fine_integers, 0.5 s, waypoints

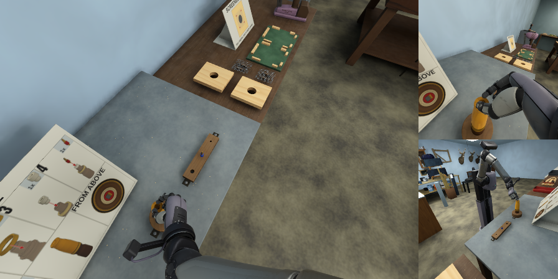R 545 -203 167, 64 11 -76, 18 -98 0, 4, tips 13 27 104, 13 50 105, 5 36 62, -8 33 55. Base. Camera 401 -162 689, 21 -45 -87, -88 -48 4
54478,-20317,16711,-28838,-2673,-10579,352,1288,2701,10382,1316,4976,10515,472,3649,6208,-828,3349,5513,0,0,0

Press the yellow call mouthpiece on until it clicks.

54512,-20309,15833,-28837,-2674,-10582,287,1289,2790,10479,1316,5076,10515,572,3649,6208,-828,3349,5613,-3,-1,0
